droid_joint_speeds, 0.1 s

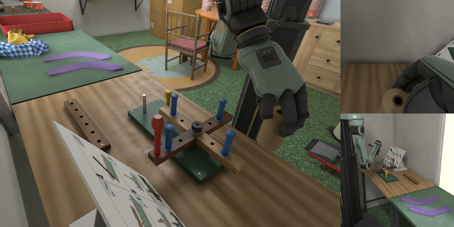R joints -97 8 119 26 -93 -2, -102 466 200, -31 -11 -95, -41 91 2, 46, tips 19 22 149, 31 87 150, 8 88 150, -13 50 69. Torso joints 712. Base. Camera 23 869 448, 23 -77 -59, -94 -32 5

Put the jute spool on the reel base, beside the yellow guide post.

[0.43, -0.08, 0.52, 0.03, -0.41, 0.17, 0.73, 0.000, 0.000, 0.000, 0.000, 0.000, 0.000, 0.000, 0.000, 0.000, 0.000, 0.000, 0.000, 0.000, 0.000, 0.000, 0.00]
